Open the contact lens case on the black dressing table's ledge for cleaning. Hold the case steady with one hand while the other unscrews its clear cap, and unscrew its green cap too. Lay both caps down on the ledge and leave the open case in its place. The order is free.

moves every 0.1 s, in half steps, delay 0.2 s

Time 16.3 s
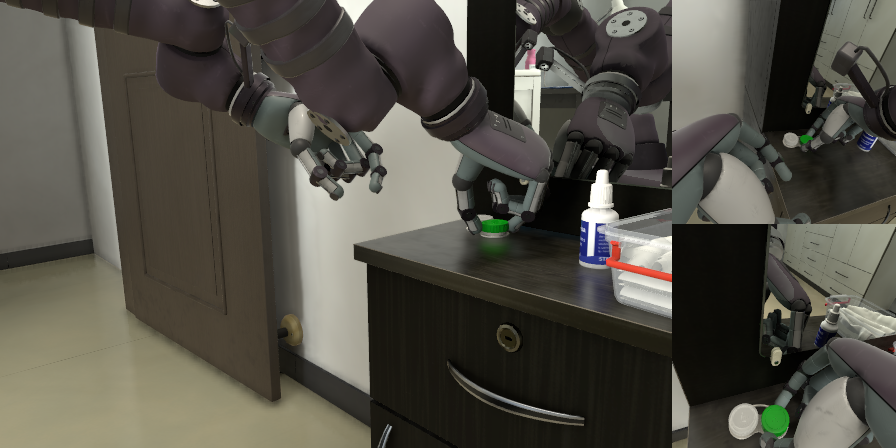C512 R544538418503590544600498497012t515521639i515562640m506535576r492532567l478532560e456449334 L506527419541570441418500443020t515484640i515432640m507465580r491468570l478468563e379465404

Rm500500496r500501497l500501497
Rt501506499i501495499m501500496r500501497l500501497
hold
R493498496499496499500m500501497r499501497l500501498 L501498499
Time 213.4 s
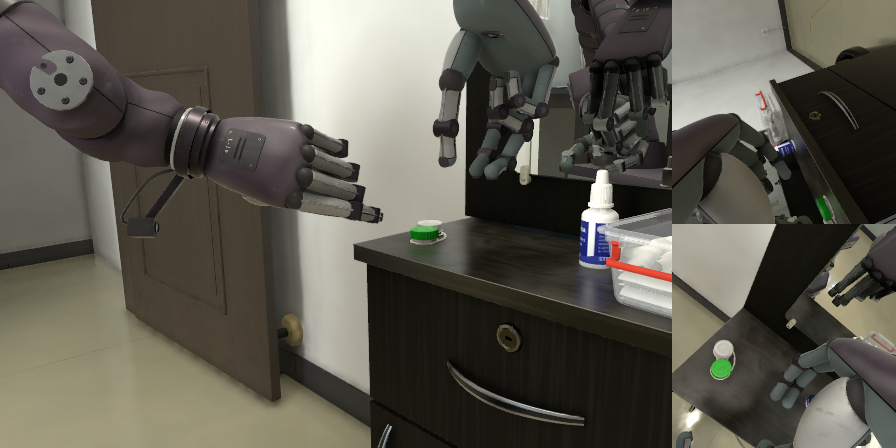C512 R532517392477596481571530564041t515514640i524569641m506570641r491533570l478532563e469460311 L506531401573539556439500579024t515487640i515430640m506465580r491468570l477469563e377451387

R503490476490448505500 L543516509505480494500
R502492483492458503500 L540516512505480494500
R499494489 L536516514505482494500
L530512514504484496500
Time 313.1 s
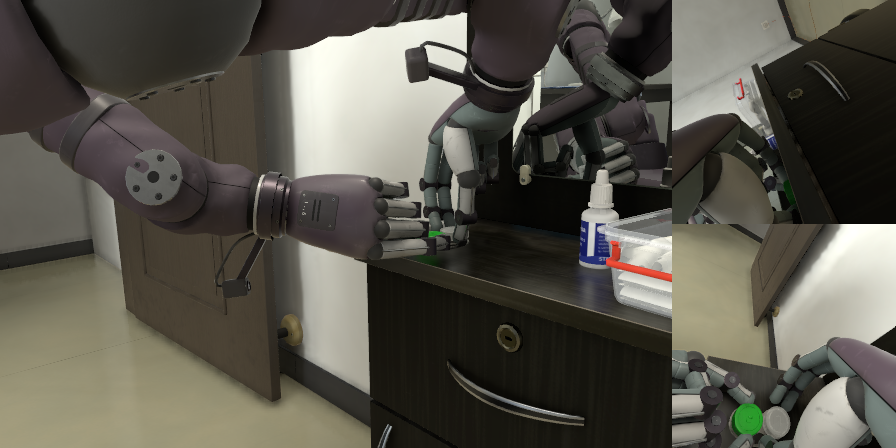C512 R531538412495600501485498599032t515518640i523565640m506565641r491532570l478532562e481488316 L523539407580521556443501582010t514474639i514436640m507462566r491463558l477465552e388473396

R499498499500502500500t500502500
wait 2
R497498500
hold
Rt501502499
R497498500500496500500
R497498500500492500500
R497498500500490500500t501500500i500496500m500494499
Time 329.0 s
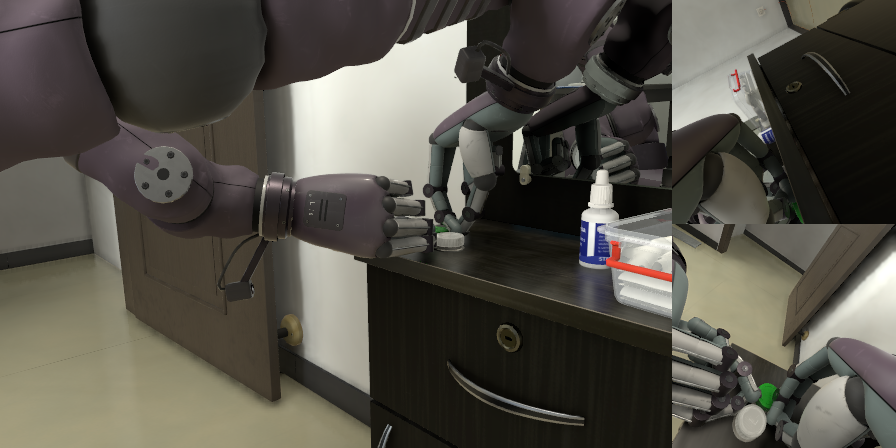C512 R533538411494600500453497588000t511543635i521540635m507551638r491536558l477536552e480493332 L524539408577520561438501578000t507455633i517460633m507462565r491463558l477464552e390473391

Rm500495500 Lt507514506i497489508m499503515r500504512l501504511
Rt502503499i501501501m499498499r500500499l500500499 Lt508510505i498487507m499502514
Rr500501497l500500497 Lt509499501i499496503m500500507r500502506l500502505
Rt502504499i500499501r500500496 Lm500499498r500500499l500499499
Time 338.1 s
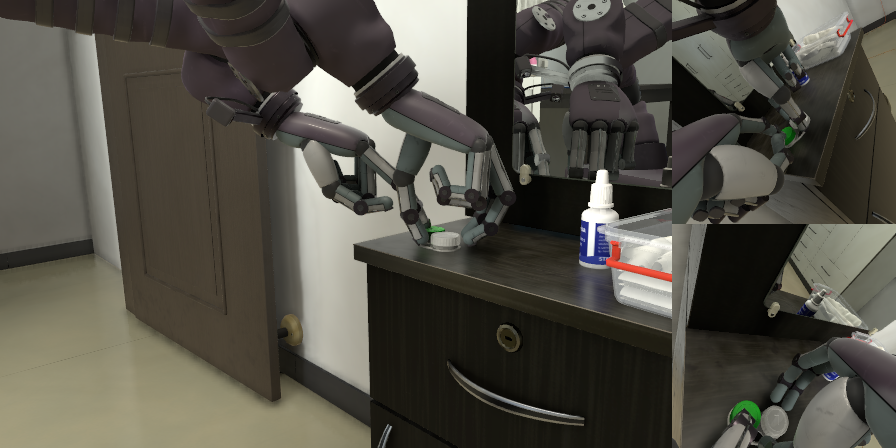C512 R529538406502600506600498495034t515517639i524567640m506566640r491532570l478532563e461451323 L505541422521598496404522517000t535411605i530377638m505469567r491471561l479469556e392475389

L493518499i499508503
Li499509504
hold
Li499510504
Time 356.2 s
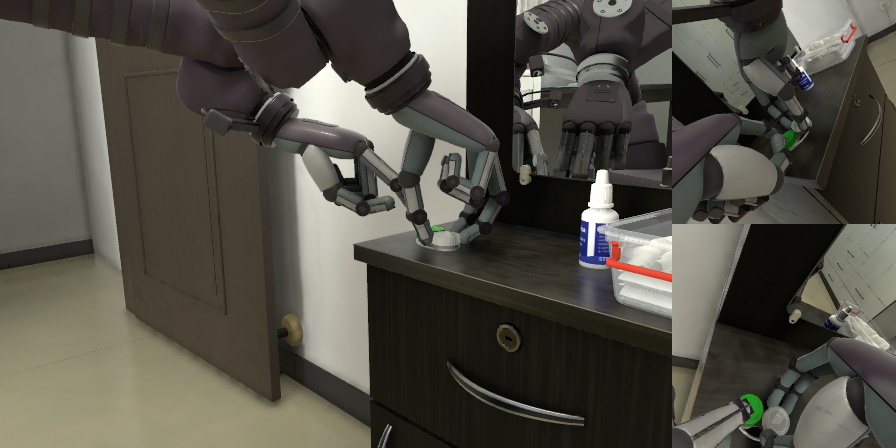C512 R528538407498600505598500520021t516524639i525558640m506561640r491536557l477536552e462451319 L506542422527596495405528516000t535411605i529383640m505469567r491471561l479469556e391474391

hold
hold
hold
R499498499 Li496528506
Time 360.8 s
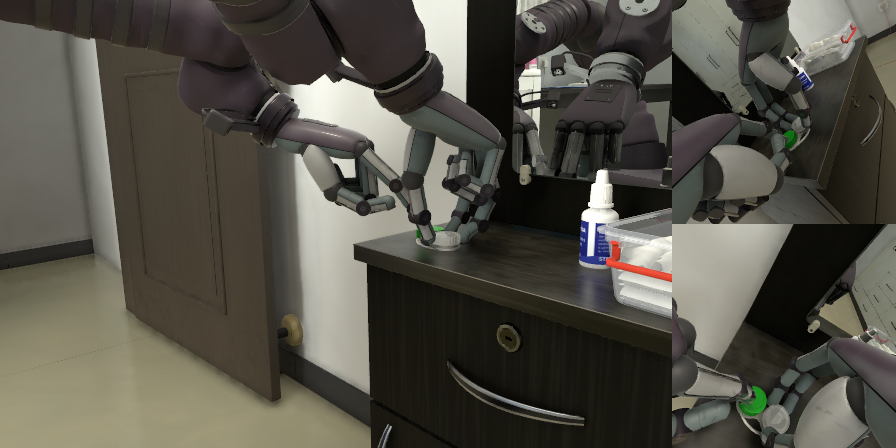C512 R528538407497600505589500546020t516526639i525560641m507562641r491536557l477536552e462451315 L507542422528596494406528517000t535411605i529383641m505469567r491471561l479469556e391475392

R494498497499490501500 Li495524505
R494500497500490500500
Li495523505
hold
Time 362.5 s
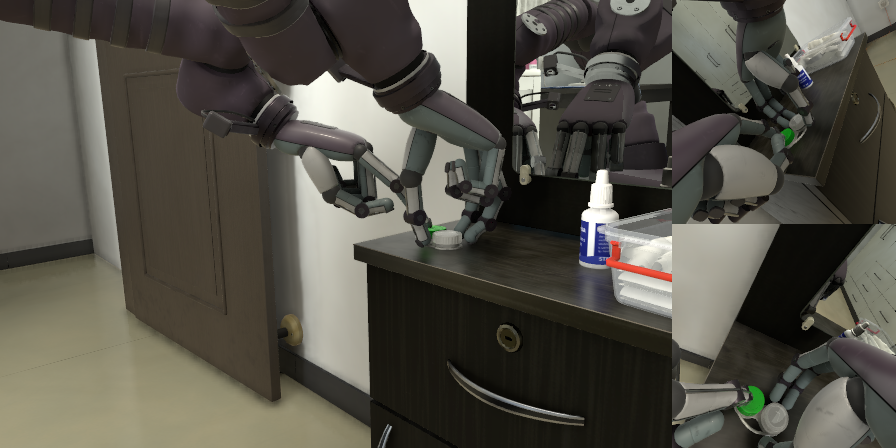C512 R529538407498600504594501534035t515517640i524566641m506567641r491534566l478532560e462451317 L506542423527596495405527517000t535411605i528378639m505469567r491471561l479469556e391475391

R500498500497538497500 Li498530508
R499498501497536497500 Li498531508
R499498499497532497500
R497498500497526497500 Li498532508
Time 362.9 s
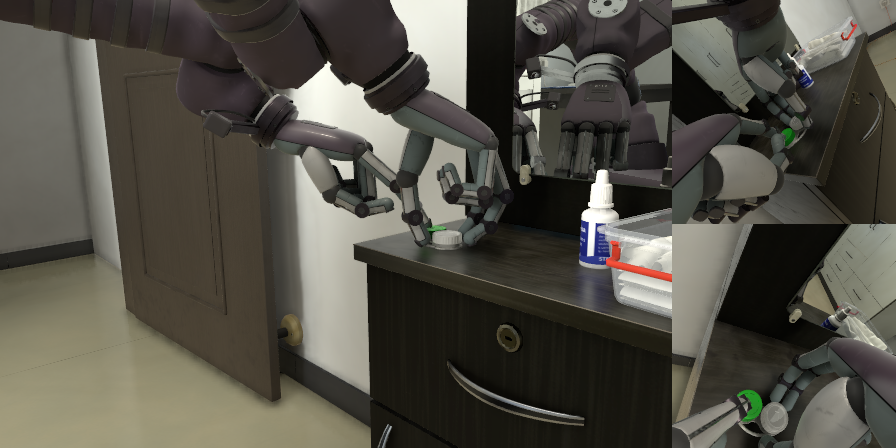C512 R529538407500600503599500517033t515518639i524566640m506566641r491532570l478531562e462452321 L506542423527596495405527516000t535411605i529379639m505469567r491471561l479469556e391475391

hold
Li497533507
hold
Li497534507
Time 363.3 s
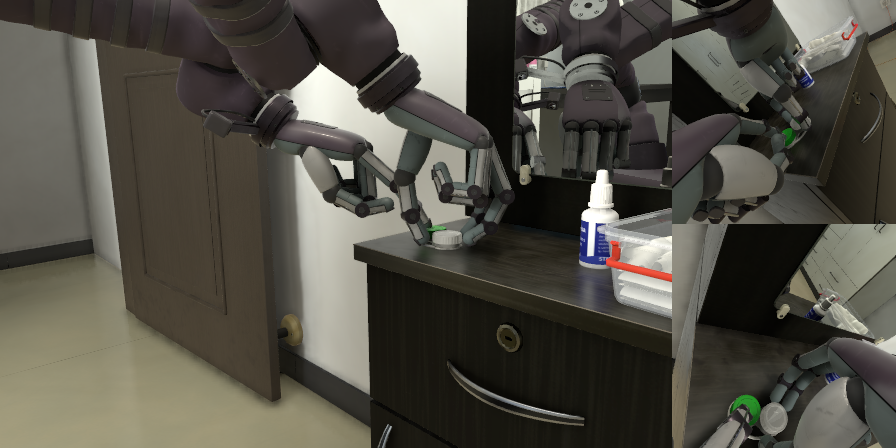C512 R529538407501600501600499501033t515518639i524566640m506566641r491532570l478531562e462452324 L506542423527596495405527516000t535411605i529379639m505469567r491471561l479469556e391475391

Li497534507
Li497535507
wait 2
R501500501
R502500504500500497500t500504500i500495500m500495500
hold
R500498503t500504500i500495500m500494499 Li498535507
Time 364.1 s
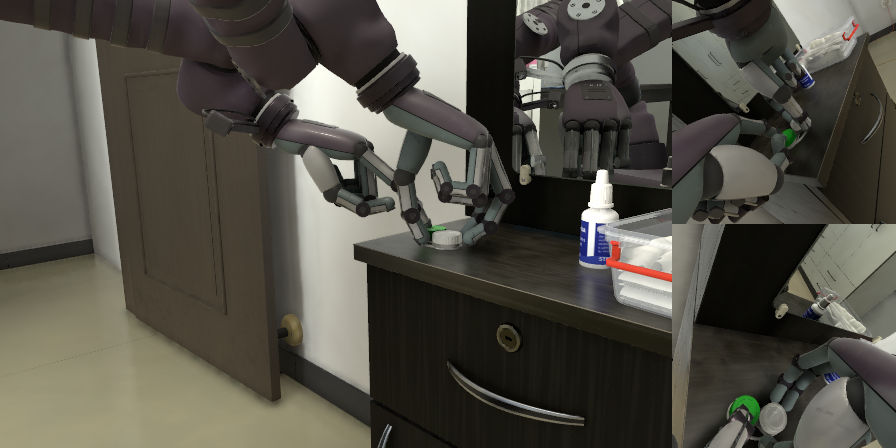C512 R529538407501600501600499500033t515518639i524566640m506566641r491532570l478531562e462453325 L506542423527596495405528516000t535411605i529380639m505469567r491471561l479469556e391475391

Rt500504500i500495500m500498499
Rt500499500i500499500
Rt501511498i499495498m500494498r500501499l500501499
Rt502522495i498490496m500489496r500500496l500500497
Rt502522494
Rt502523494i498489497m500489496r500500496l500500497
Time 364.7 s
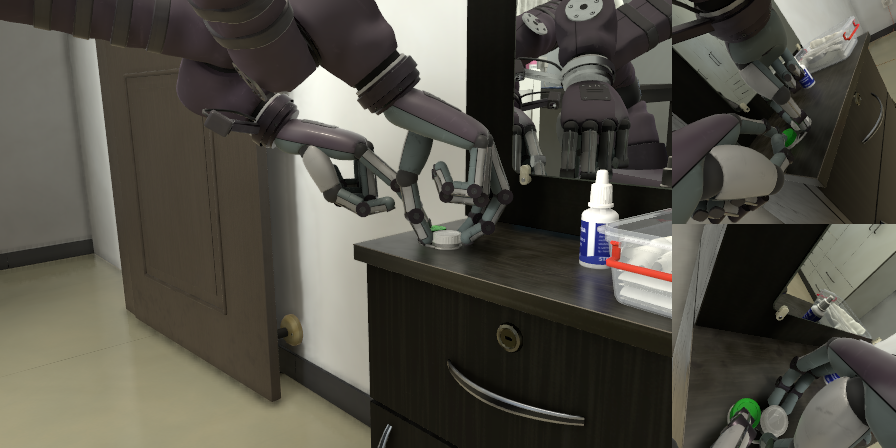C512 R529538407503600501600497500024t515522639i524560640m506560640r491532569l478532562e462453325 L506542423527596495405528515000t535411605i530380639m505469567r491471561l479469556e391475391

Ri498489496r500501496l500501497
Rt502523494i498488496m500488495l500501497
Rt502524493r500501497l500501497
Rr500501497l500501497
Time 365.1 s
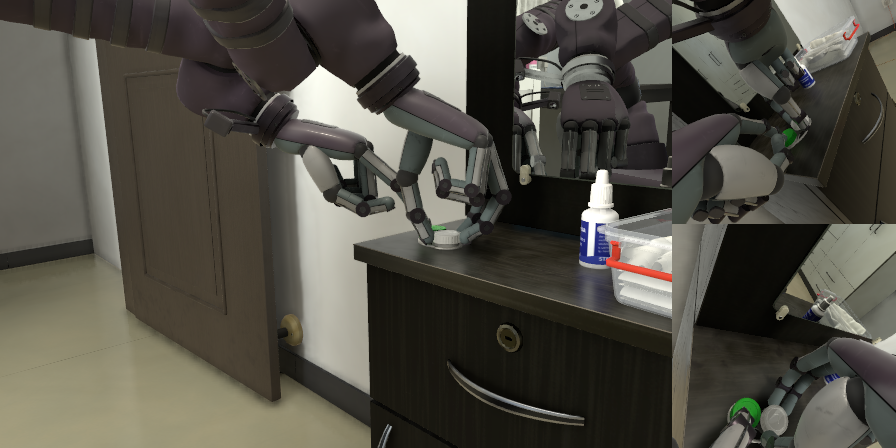C512 R529538407502600501600498500022t515523639i524560641m506560641r491533564l478532558e462453325 L506542423527596495405528515000t535411605i530380639m505469567r491471561l479469556e391475391

Rt503525492i498488495m499487494r500501497l500501497
Rt503526492r500501497
Ri498487495r500501498l499501498
Rt503527492r500502498
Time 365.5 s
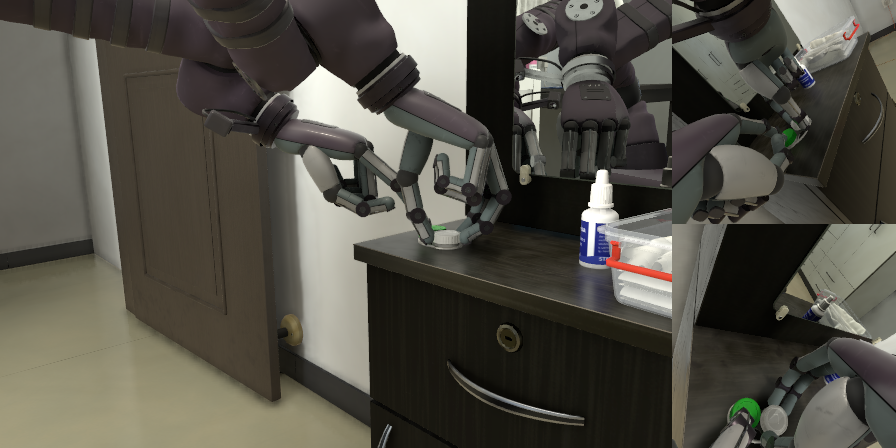C512 R529538407502600501600498500022t515523639i524560640m506560641r491534560l478533554e462453325 L506542423527596495405528515000t535411605i530380639m505469567r491471561l479469556e391475391

Rm500487494l499501499
Rt503528491i497486495l500501499
hold
Rt503529491m500486494
Rt503530490
Ri497485494m499485493
Rt504531490
hold
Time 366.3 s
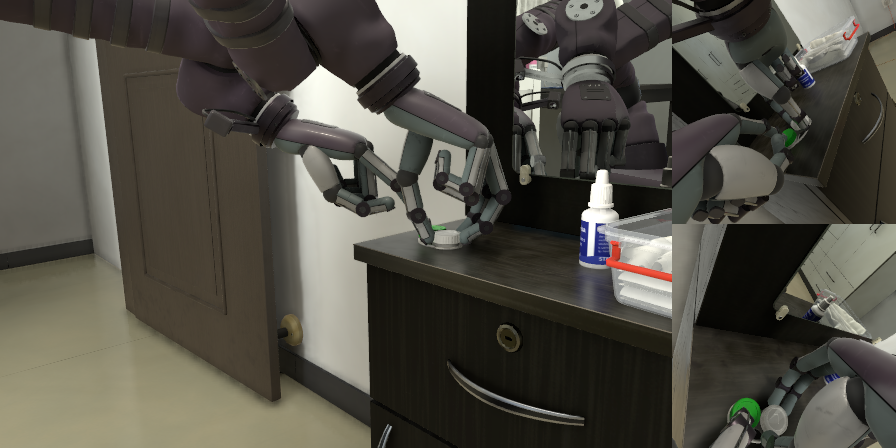C512 R529538407502600501600498500022t514523639i523560640m506559640r491536558l477535552e462453325 L506542423527596495405528515000t535411605i530380639m505469567r491471561l479469556e391475391

Rt505541483i497479491m500480490 Li497535507
Rt506543481i497478490m500479489
Rt506544481
hold
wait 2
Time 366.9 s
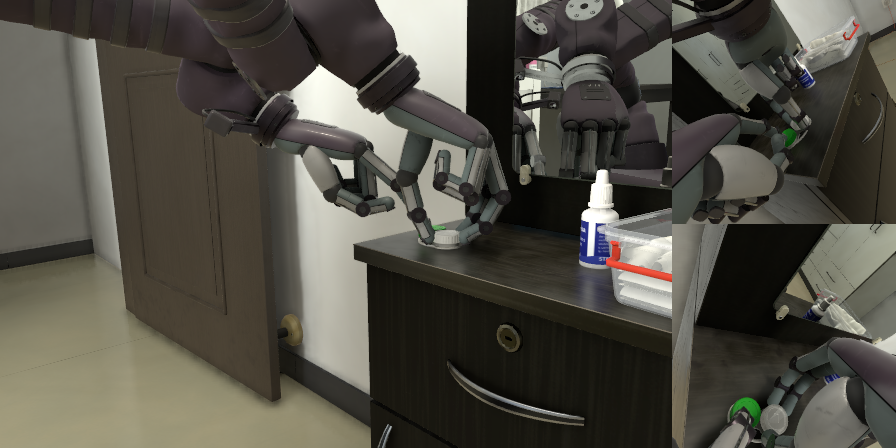C512 R529538407502600501600498500021t515524639i525559640m506559640r491536558l477535552e462453325 L506542423527596495405528515000t535411605i530380639m505469567r491471561l479469556e391475391

hold
hold
Rt507549476i494474488m499475487
Rt507551475i494473487m499474486
Rt507551474
Ri497472486
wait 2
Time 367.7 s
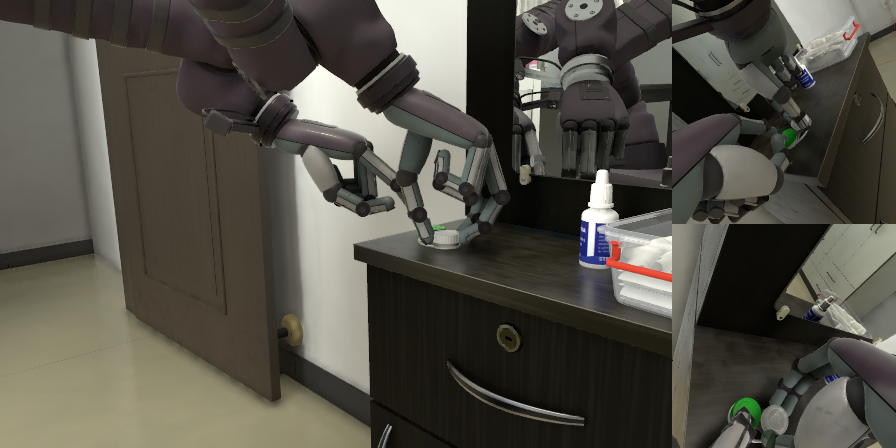C512 R529538407502600501600498500021t515523640i522560640m508559640r491536558l477535552e462453325 L506542423527596495405528515000t535411605i530381640m505469567r491471561l479469556e391474391

hold
hold
Ri497473487
hold
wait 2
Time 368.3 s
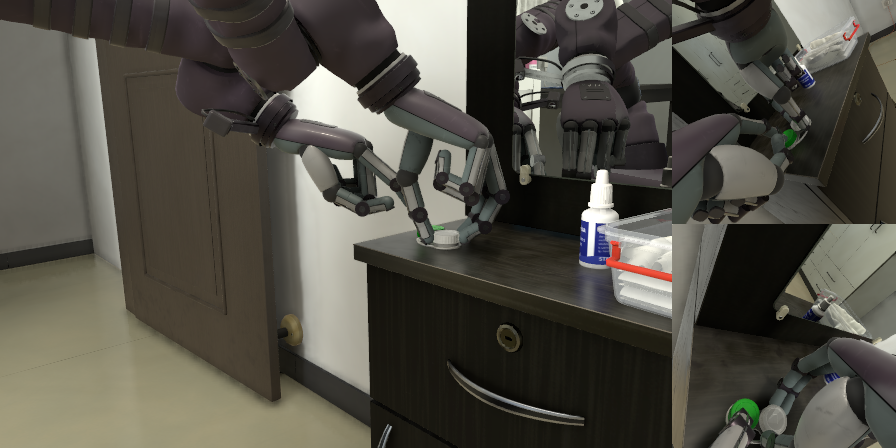C512 R529538407502600501600498500022t515523640i521560640m509559640r491536558l477535552e462453325 L506542423527596495405528515000t535411605i530381640m505469567r491471561l479469556e391474391

Li496534506
hold
hold
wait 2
Li498533507
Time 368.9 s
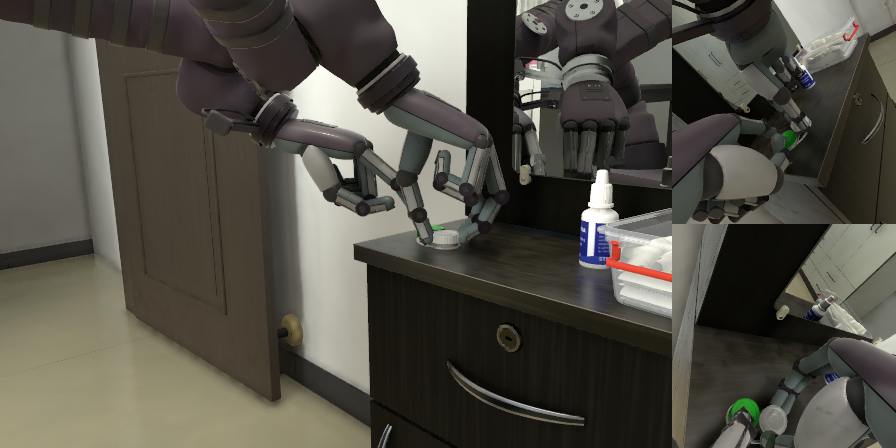C512 R529538407502600501600498501022t515523640i520560640m509559640r491536558l477535552e462453325 L506542423527596495405528516000t535411605i529382640m505469567r491471561l479469556e391474391

Li498532507
hold
hold
Li498533507
hold
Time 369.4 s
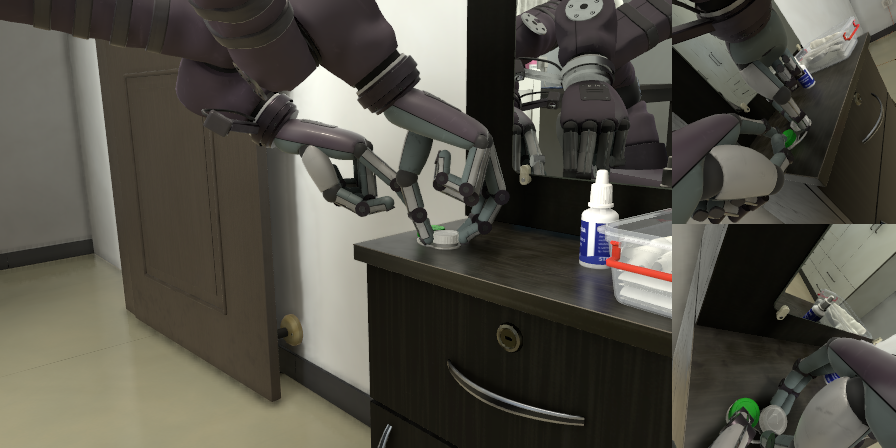C512 R529538407502600501600498500022t515523640i520560640m509559640r491536558l477535552e462453325 L506542423527596495405528516000t535411605i529381640m505469567r491471561l479469556e391474391

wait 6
Rt505544482i499477490m497478489
Rt501518495i500491497m498491496
Rt500499500i500501500m500501500 L487544496
Rt500497500i499503500m500503500
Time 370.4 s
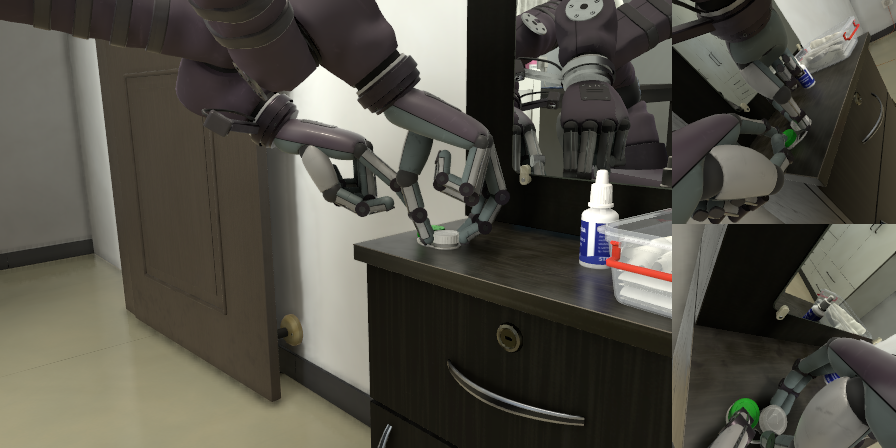C512 R529538407502600501600498500022t515523640i521560640m509559641r491536558l477535552e462453325 L506542423527596495405528515000t535411605i530381640m505469567r491471561l479469556e391474391

Rt500496500i499505500m501505500
Rt501494500i500508500m500506500r500498505l500498504
Rt501496500i501504500m499504500r500498506l500498505
Rt501500500i501500500m499501500r500498506l500498505
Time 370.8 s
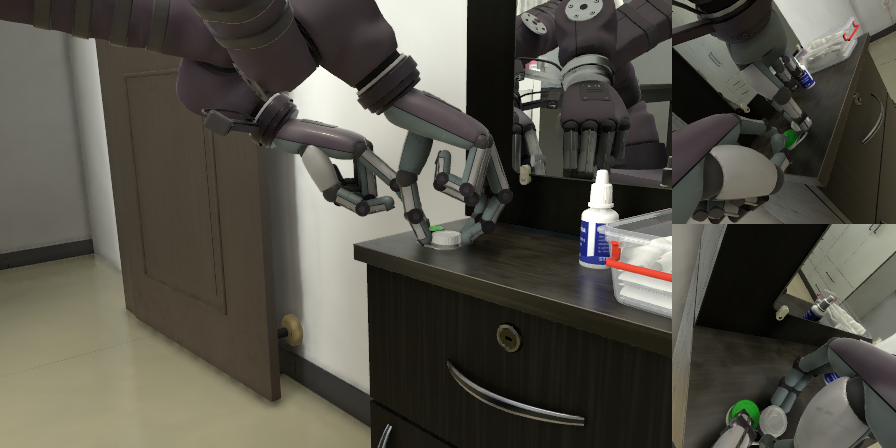C512 R529538407502600501600498500030t514519640i521564641m508563641r491536558l477535552e462453325 L506542423527596495405528516000t535411605i531382640m505469567r491471561l479469556e391474391

Rt500503500i501497500m499499500r500499507l500499506 Li496533506
Ri502498500r500498506l501499505
Rl501499505 L487544499
R500498500500498500500m499500500r500499502 L487546499i496532506
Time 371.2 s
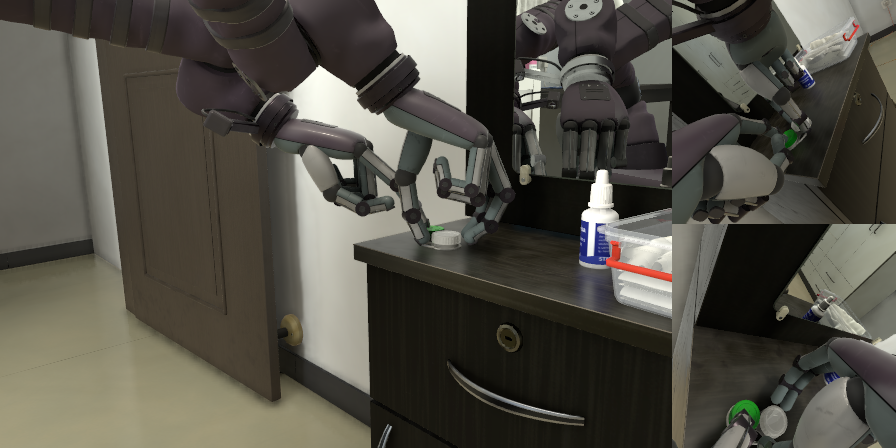C512 R529538407503600501600497500033t515518640i522565641m507565641r491533567l477532559e462453325 L506542423527596495405528516000t535411605i530382640m505469567r491471561l479469556e391475391

R500498500500494500500 Li496531506
R500498500500490500500
R497498500500488500500 Li496530506
R497498500500490500500
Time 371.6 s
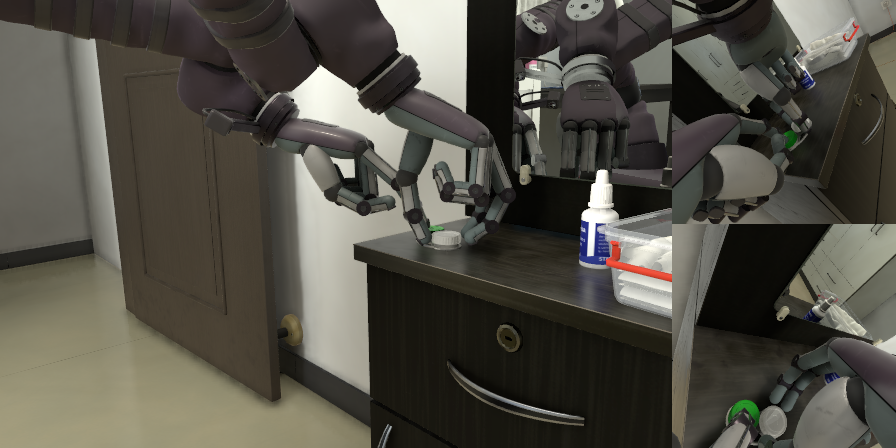C512 R529538407502600501600498502032t515518640i524565641m506565641r491532570l478532563e462453325 L507542423527596495405528516000t535411605i530383640m505469567r491471561l479469556e391475391

hold
Li496529507
hold
hold
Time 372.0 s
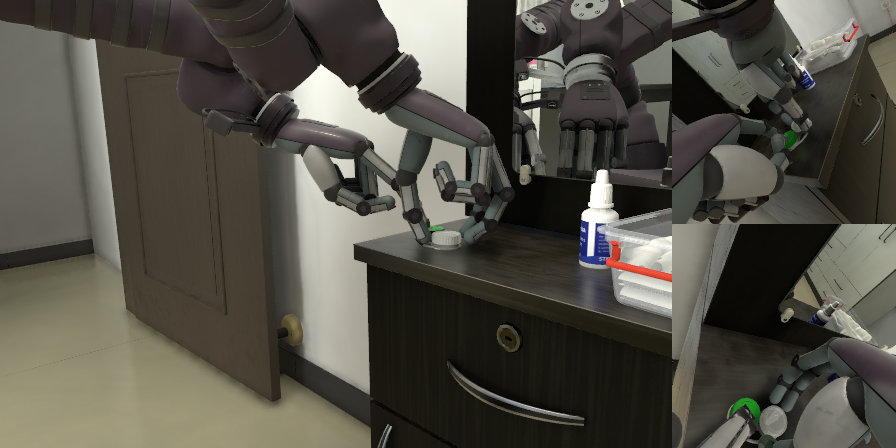C512 R529538407502600501600498507032t515518640i524565641m506565641r491532570l478532563e462452324 L507542423528596495405528516000t535411605i530383640m505469567r491471561l479469556e391475391

hold
R499500501500500503500t500505500i500495500m500494500 Li496529506
hold
Rt500505500i500495500m500494500
R499500501500500500500t500501500i500499500m500499499
Rt501512497i499495498m500494497r500500499l500500498
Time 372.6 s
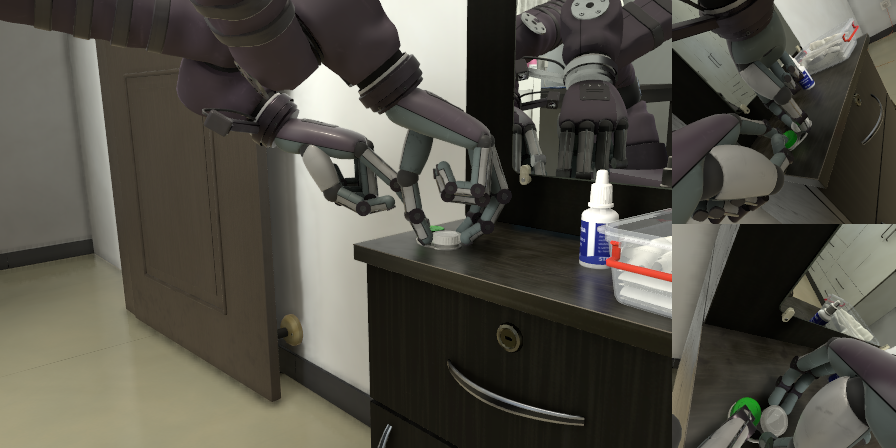C512 R529538408501600501600499507025t515521640i524561641m506561642r491532570l478532563e462452324 L507542423528596495405528516000t535411605i530383640m505469567r491471561l479469556e391475391

Rt502524493i498489496m500488494r500500496l500500497 Li496528506
Rt503532489i497485494m500484493l500500497
Rr500500496l500500497
Ri497484494m499484493r500501496l500501497
Ri498484494l500501497
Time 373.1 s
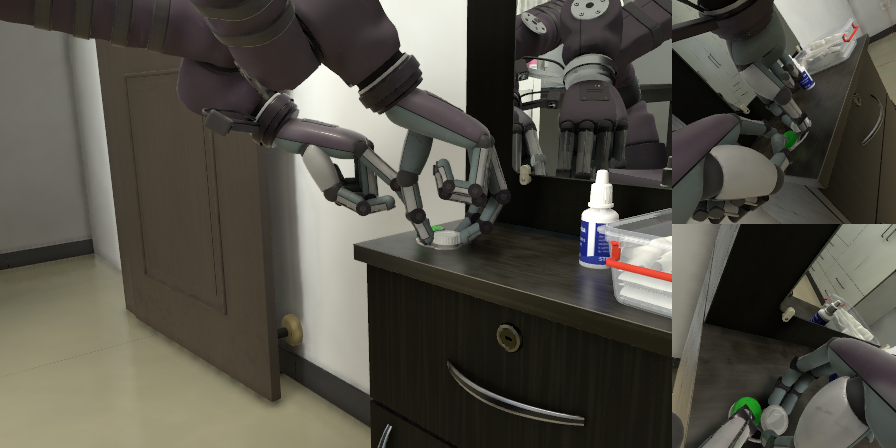C512 R529538408501600501600499507022t515524639i523560640m507561640r491532566l478532559e462452324 L507542423528596495405528516000t535411605i529383640m505469567r491471561l479469556e391475391

Rr500501497l500501497
Rm500484493r500501497l500501497
Li496527506
Rr500501497l499501497
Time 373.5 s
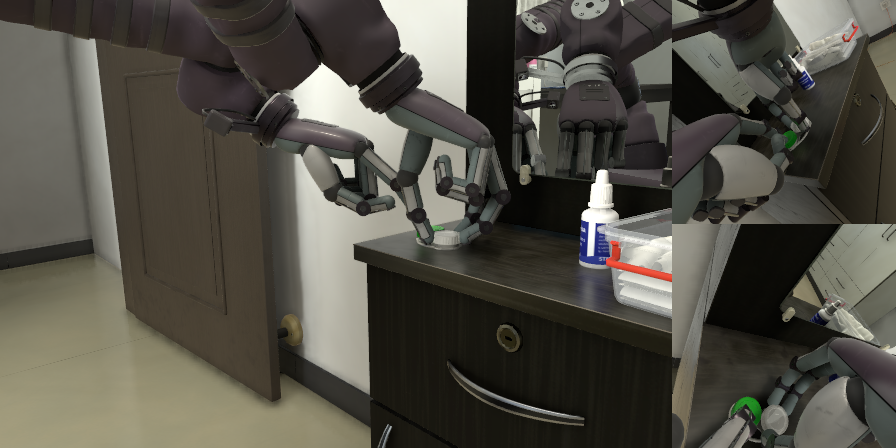C512 R529538408501600501600499507021t515524639i524560640m506560640r491533562l478533556e462452324 L507542423528596495405528516000t535411605i529383640m505469567r491471561l479469556e391475391

hold
Rr500502498l499501498 Li497527506
hold
hold
R497498500500496500500t504540484i496479491m499479490l500501500
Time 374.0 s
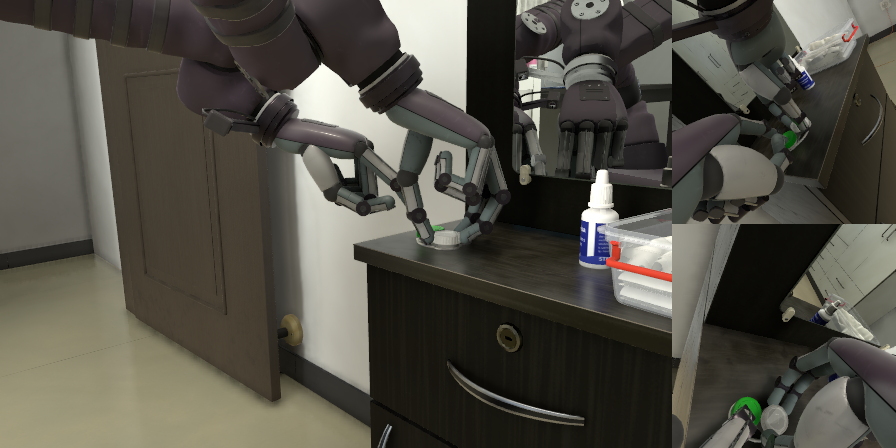C512 R529538408501600501600499507021t515524639i524560640m506560640r491535558l477534552e462452324 L507542423528596495405528516000t535411605i529383640m505469567r491471561l479469556e391475391

R497498500500492500500t505542482i496478490m499478489
R497498500500490500500t505542482
R497498500501488499500t504539484i495480491m500479490
R497498500501488499500t503532489i495484493m500482492r499501499l500501499e502500486
R497498500501488499500t502529490i495485494m500483493 L486548498
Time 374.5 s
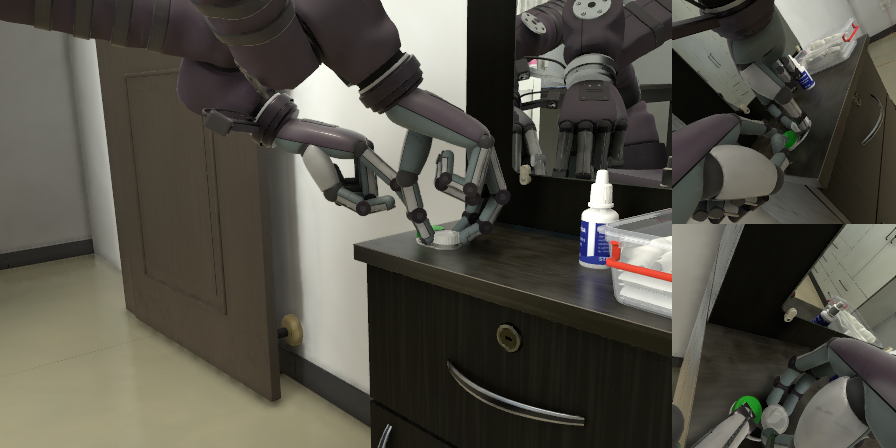C512 R529538408501600501599499510020t516525639i526559640m505560640r491536558l477535552e462452323 L507542423528596495405528516000t535411605i530383640m505469567r491471561l479469556e391475391

Rt502532489i496483493m500482492
R497498500500494500500t502536486i496480491m500480490 Li496526505
Rt502540483i496478490m500478489l500499501
Rt502541483i496477490
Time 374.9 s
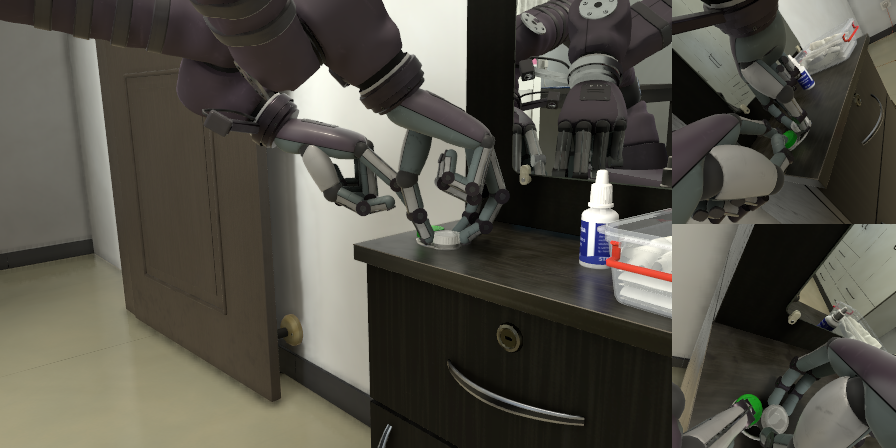C512 R529538408501600502599498516021t517525639i524560640m505560641r490537557l477536551e462452321 L507542423528596495405528516000t535411605i530383640m505469567r491471561l479469556e391475391

Rm501478489 Li497527506
Li497528506
Rt502541482
R497498500500496500500 Li497528507
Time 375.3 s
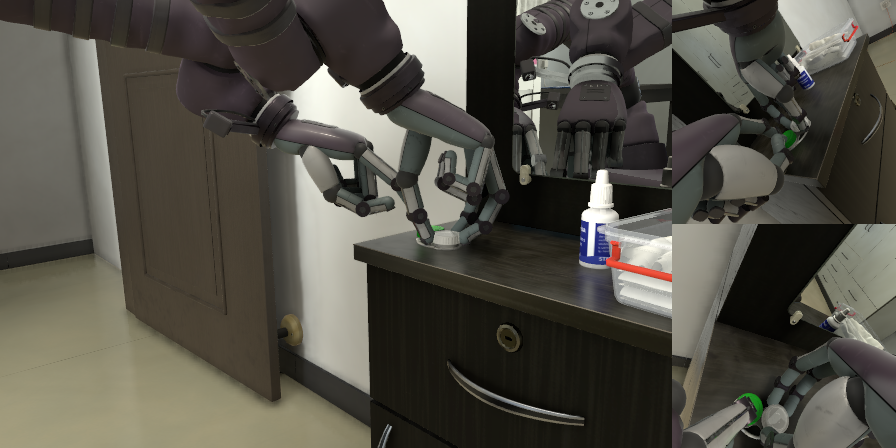C512 R529538408501600501598499517020t517525639i526559640m505560640r490537557l477535552e462452321 L507542423528596494405528516000t535411605i529382639m505469567r491471561l479469556e391475391

R497498500500492500500
R499498501500490500500
R499496501500490500500t501541482i494477489m500477488
R499496501500490500500
R497496500500492500500
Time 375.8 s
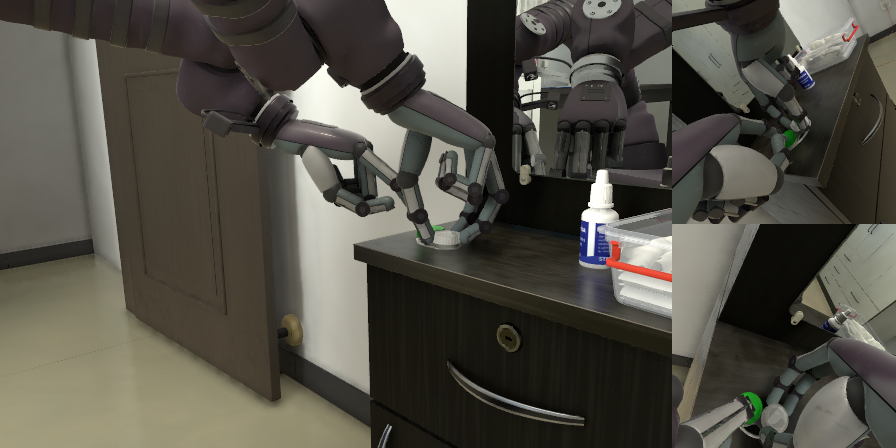C512 R529538407501600501598499521019t518525639i526559640m505560640r490537557l477535552e462452320 L506542423528596495405528516000t535411605i530382640m505469567r491471561l479469556e391475391

hold
Li496529507
Rt499541482i495476489
hold
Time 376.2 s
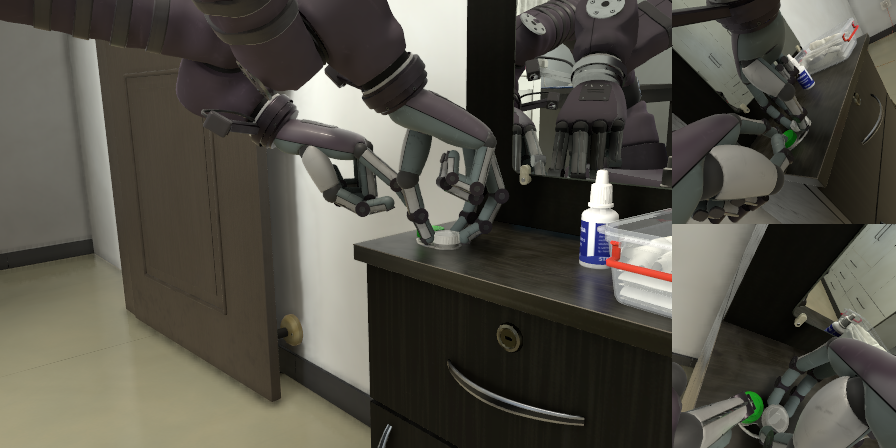C512 R528538408501600501597499524019t518526639i525560640m503559640r490537557l477535552e462452320 L506542423528596495405528516000t535411605i530382640m505469567r491471561l479469556e391475392

L486546498
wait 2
R499498499500496500500 Li497529507
R499498499500492500500t498541482
R497498497500490500500
R497496497500490500500 Li497530507
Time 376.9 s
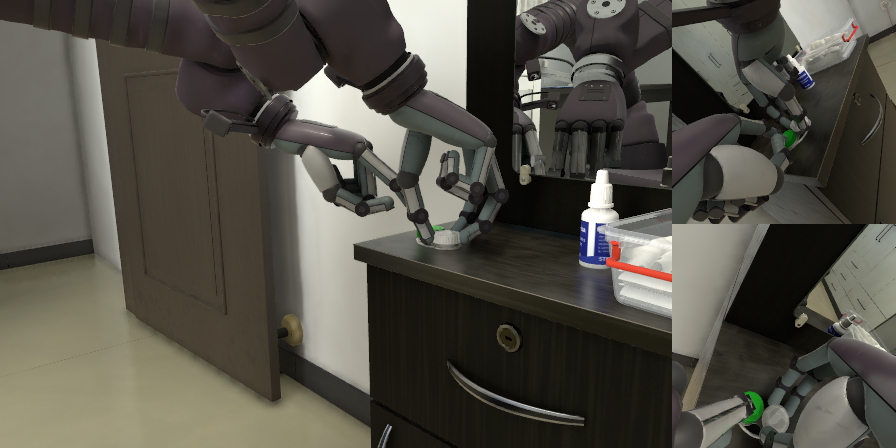C512 R529538408501600501597498525019t518526639i524560640m503559640r490537557l477535552e462452320 L506542423528596495405528516000t535411605i529382640m505469567r491471561l479469556e390474391

R496496499500488500500 L489546498
R496498499500488500500
Rt496541482
L487548499
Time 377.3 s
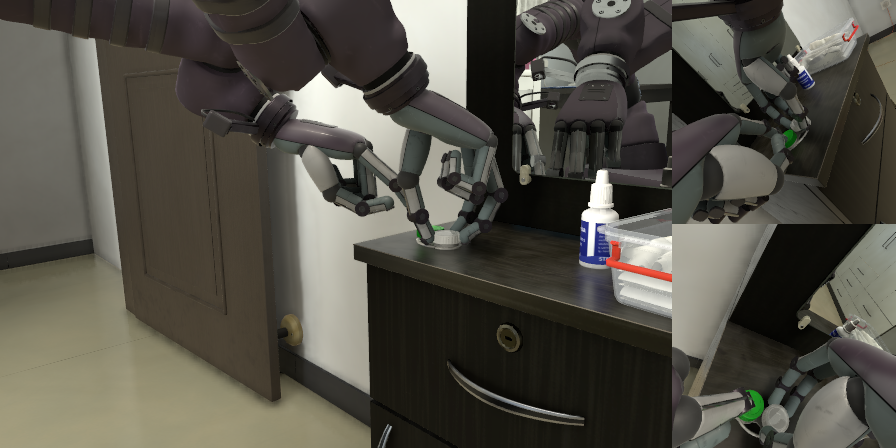C512 R528538408502600501595498531019t518526639i524560640m503559640r490537557l477535552e462451318 L506542423528596495405528516000t535411605i530382640m505469567r491471561l479469556e391474391

hold
hold
R497498500499496501500 Li496529506
R496498499499492501500
R496498499500490500500t495541482i496475488m503477488
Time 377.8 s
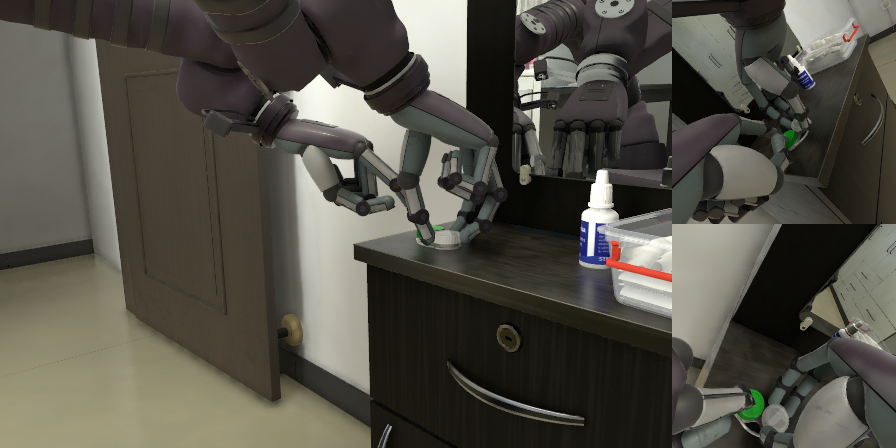C512 R528538408502600502594498533019t518526639i524560641m503559640r490537557l477535552e462451318 L507542423528596495405528516000t535411605i530382640m505469567r491471561l479469556e391475392

R496498499500488500500 L487548499
R496498499500488500500
R494498500500486500500t494541482m497478490
hold
